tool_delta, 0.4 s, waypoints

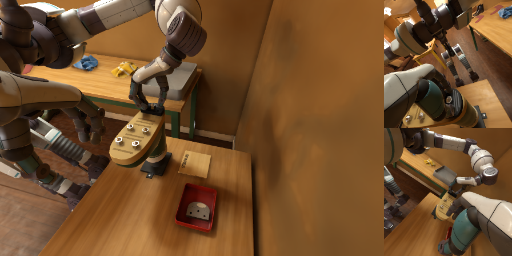R -202 238 209, -1 100 0, 22 0 98, 72, tips 21 12 153, 30 105 155, 6 104 154. L -122 330 530, 2 100 1, 100 -2 5, 31, tips 21 -32 153, 34 -83 155, 9 -84 154. Camera 632, 3 64 77, 100 -5 0

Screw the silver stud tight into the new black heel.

R500500500500500500499t500499500i500500500m500500500 L500500500502499400499t500500500i500500500m500500500
